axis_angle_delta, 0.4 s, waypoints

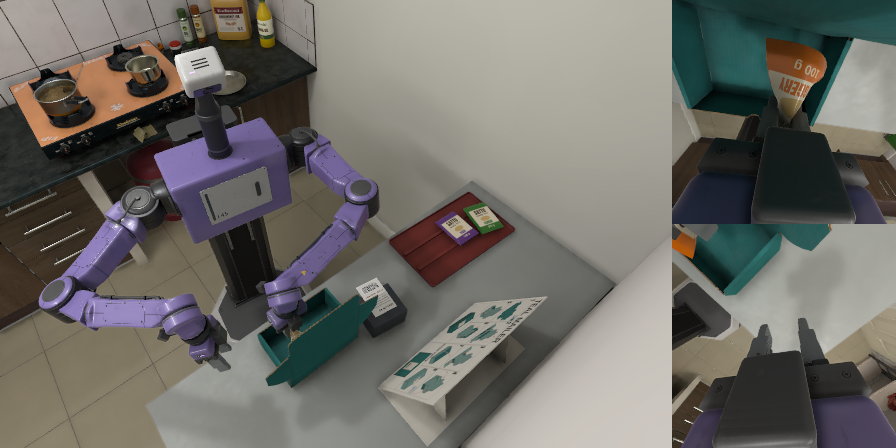R 509 -214 204, 20 17 -96, 92 -38 13, 40. L 494 -30 134, 0 -1 -100, 14 -99 1, 19. Base. Camera 979 -161 1215, -54 31 -78, 50 86 -1

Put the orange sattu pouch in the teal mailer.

right position: 0.0 -0.1 0.0
left position: 0.3 -0.1 -5.5; gripper: 1.8
base: 0.0 0.0 0.0
